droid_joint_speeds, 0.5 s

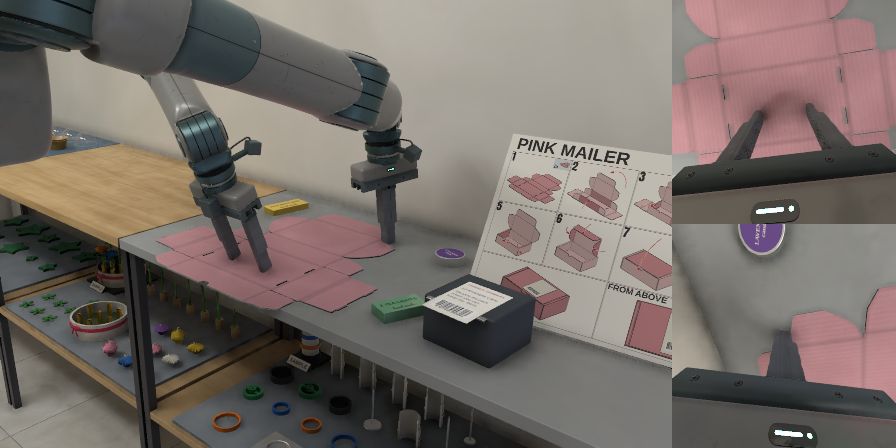R joints 71 7 -87 41 -108 72 -35, 791 -109 14, 11 -3 -99, -94 32 -11, 0. L joints 81 12 -120 113 47 -73 116, 515 7 18, 35 0 -93, 1 -100 0, 75. Torso joints 761. Base. Camera -244 -877 492, 71 62 -33, 66 -75 1

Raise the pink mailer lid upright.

[0.12, 0.05, 0.07, 0.09, 0.16, 0.27, -0.01, 1.00, 0.00, 0.00, 0.00, 0.00, 0.00, 0.00, 0.00, 0.41, 0.000, 0.000, 0.000, 0.000]
